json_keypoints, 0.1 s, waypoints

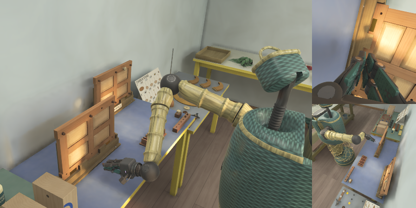R 700 171 91, 96 -2 -29, 29 -1 96, 6. Base. Camera 88 1049 995, 36 -81 -46, -89 -45 8
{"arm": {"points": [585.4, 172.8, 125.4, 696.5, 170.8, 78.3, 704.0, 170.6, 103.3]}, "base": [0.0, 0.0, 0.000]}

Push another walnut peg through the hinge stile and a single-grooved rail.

{"arm": {"points": [606.4, 242.2, 101.0, 723.1, 241.3, 71.7, 726.4, 241.3, 91.4]}, "base": [-0.6, 0.0, 0.000]}
